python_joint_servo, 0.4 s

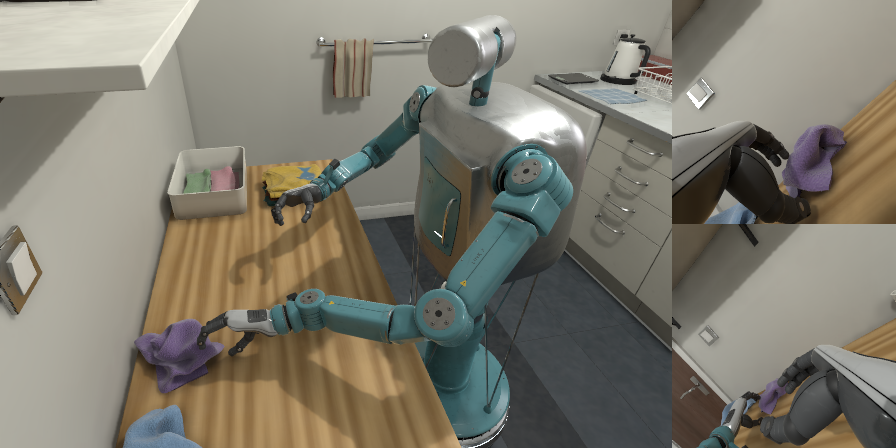R joints 22 44 -37 121 12 -20 115, 499 -81 181, 25 95 -17, 97 -26 0, 44, tips 15 17 124, 21 76 126, 4 77 125. L joints 54 25 -68 69 -37 -40 98, 708 172 44, 67 0 -74, -74 0 -67, 57, tips 15 -11 124, 21 -83 125, 4 -83 125. Torso joints 276. Base. Camera 604 815 772, -20 -80 -56, -97 24 0
right.servo_j([0.377, 0.761, -0.654, 2.113, 0.207, -0.355, 2.000])
right.gripper.move(0.044)
right.move_thumb(0.015, 0.017, 0.124)
right.move_index(0.021, 0.076, 0.126)
right.move_middle(0.004, 0.077, 0.125)
left.servo_j([0.941, 0.439, -1.186, 1.211, -0.637, -0.697, 1.708])
left.gripper.move(0.057)
left.move_thumb(0.015, -0.011, 0.124)
left.move_index(0.021, -0.083, 0.125)
left.move_middle(0.004, -0.083, 0.125)
torso.move(0.276)
base.move(0.000, 0.000, 0.000)

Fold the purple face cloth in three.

right.move_index(0.021, 0.076, 0.125)
right.move_middle(0.004, 0.076, 0.125)
left.servo_j([0.940, 0.430, -1.181, 1.196, -0.660, -0.690, 1.725])
left.gripper.move(0.060)
left.move_thumb(0.015, -0.009, 0.124)
left.move_index(0.021, -0.085, 0.125)
